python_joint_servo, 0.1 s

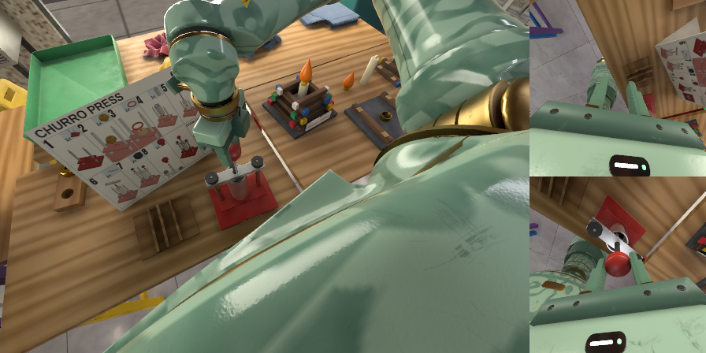R joints 109 40 -104 131 -114 95 -154, 338 -136 271, 0 0 -100, 57 -82 0, 40. L joints 138 60 -124 118 141 -102 125, 398 295 353, -1 0 -100, 67 -74 0, 33. Torso joints 368. Base. Head -39 62. Camera 106 -40 613, 36 -30 -88, -63 -78 0
right.servo_j([1.906, 0.693, -1.808, 2.290, -1.993, 1.665, -2.683])
right.gripper.move(0.040)
left.servo_j([2.406, 1.054, -2.170, 2.066, 2.458, -1.775, 2.178])
left.gripper.move(0.033)
torso.move(0.368)
base.move(0.000, 0.000, 0.000)
head.move(-0.683, 1.084)

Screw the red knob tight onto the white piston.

right.servo_j([1.898, 0.692, -1.814, 2.287, -2.000, 1.659, -2.682])
right.gripper.move(0.030)
left.servo_j([2.366, 1.045, -2.149, 2.053, 2.486, -1.706, 2.175])
left.gripper.move(0.026)
